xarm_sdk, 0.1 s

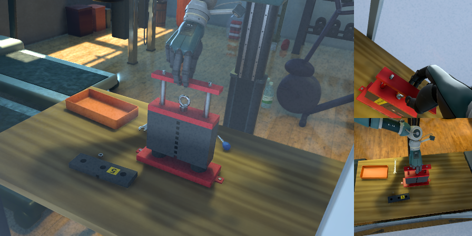R 477 -49 1080, 0 0 -100, 100 0 0, 26, tips 15 27 124, 24 68 125, 6 68 125, -10 40 59, -21 40 54. Base. Camera 1184 241 1395, -80 -35 -49, -44 90 7
arm.set_servo_cartesian([476.5, -49.1, 1079.9, -179.9, -0.2, 89.9])
arm.set_gripper_position(231)
arm.move_thumb(15.1, 26.9, 123.8)
arm.move_index(23.7, 67.9, 125.2)
arm.move_middle(5.9, 68.0, 124.9)
arm.move_ring(-9.9, 40.0, 59.1)
arm.move_little(-21.2, 39.6, 53.7)
base.move(0.0, 0.0, 0.0)

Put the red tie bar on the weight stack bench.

arm.set_servo_cartesian([477.0, -49.2, 1085.4, -179.9, -0.2, 89.9])
arm.set_gripper_position(102)
arm.move_thumb(18.1, 55.3, 112.9)
arm.move_index(21.8, 52.1, 120.3)
arm.move_middle(5.3, 53.2, 119.0)
arm.move_ring(-9.9, 41.0, 57.2)
arm.move_little(-21.1, 40.6, 52.4)
